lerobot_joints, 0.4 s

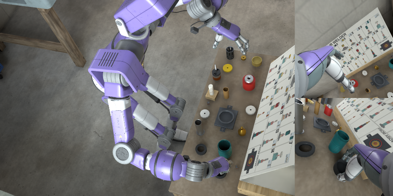R joints 34 45 -8 87 75 -65 -53, 473 -319 26, 1 1 -100, 64 77 2, 51, tips 15 14 124, 24 79 125, 7 80 125, -10 40 63. L joints 120 28 -62 121 70 -113 82, 443 39 419, 0 0 -100, -100 0 0, 96, tips 15 12 123, 23 -106 124, 6 -106 125, -10 -40 66. Torso joints 432. Base. Camera 709 -817 1527, -38 42 -82, 91 35 -23
{"right_j1.pos": 34.3, "right_j2.pos": 44.8, "right_j3.pos": -8.5, "right_j4.pos": 86.8, "right_j5.pos": 74.9, "right_j6.pos": -64.9, "right_j7.pos": -53.1, "right_grip.pos": 53, "right_thumb_x.pos": 15.1, "right_thumb_y.pos": 14.1, "right_thumb_z.pos": 124.3, "right_index_x.pos": 24.0, "right_index_y.pos": 79.3, "right_index_z.pos": 125.5, "right_middle_x.pos": 6.6, "right_middle_y.pos": 80.3, "right_middle_z.pos": 125.2, "right_ring_x.pos": -10.0, "right_ring_y.pos": 40.5, "right_ring_z.pos": 63.0, "left_j1.pos": 120.2, "left_j2.pos": 27.8, "left_j3.pos": -61.9, "left_j4.pos": 121.2, "left_j5.pos": 69.9, "left_j6.pos": -113.4, "left_j7.pos": 82.1, "left_grip.pos": 100, "left_thumb_x.pos": 15.1, "left_thumb_y.pos": 12.3, "left_thumb_z.pos": 123.0, "left_index_x.pos": 23.2, "left_index_y.pos": -105.6, "left_index_z.pos": 124.3, "left_middle_x.pos": 5.9, "left_middle_y.pos": -106.2, "left_middle_z.pos": 125.3, "left_ring_x.pos": -10.3, "left_ring_y.pos": -39.8, "left_ring_z.pos": 66.1, "t1.pos": 432.1, "forward.pos": 0.0, "left.pos": 0.0, "turn_left.pos": 0.0}

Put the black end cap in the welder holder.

{"right_j1.pos": 34.5, "right_j2.pos": 46.3, "right_j3.pos": -7.9, "right_j4.pos": 89.6, "right_j5.pos": 75.5, "right_j6.pos": -66.7, "right_j7.pos": -50.8, "right_grip.pos": 37, "right_thumb_x.pos": 17.1, "right_thumb_y.pos": 35.7, "right_thumb_z.pos": 121.1, "right_index_x.pos": 22.8, "right_index_y.pos": 66.3, "right_index_z.pos": 124.3, "right_middle_x.pos": 5.5, "right_middle_y.pos": 68.2, "right_middle_z.pos": 122.9, "right_ring_x.pos": -10.0, "right_ring_y.pos": 41.5, "right_ring_z.pos": 58.1, "left_j1.pos": 120.2, "left_j2.pos": 27.9, "left_j3.pos": -61.9, "left_j4.pos": 121.2, "left_j5.pos": 69.9, "left_j6.pos": -113.4, "left_j7.pos": 82.1, "left_grip.pos": 100, "left_thumb_x.pos": 15.1, "left_thumb_y.pos": 12.0, "left_thumb_z.pos": 123.1, "left_index_x.pos": 23.2, "left_index_y.pos": -105.6, "left_index_z.pos": 124.3, "left_middle_x.pos": 5.5, "left_middle_y.pos": -106.3, "left_middle_z.pos": 125.3, "left_ring_x.pos": -10.3, "left_ring_y.pos": -39.8, "left_ring_z.pos": 66.0, "t1.pos": 432.2, "forward.pos": -0.1, "left.pos": 0.2, "turn_left.pos": 0.0}
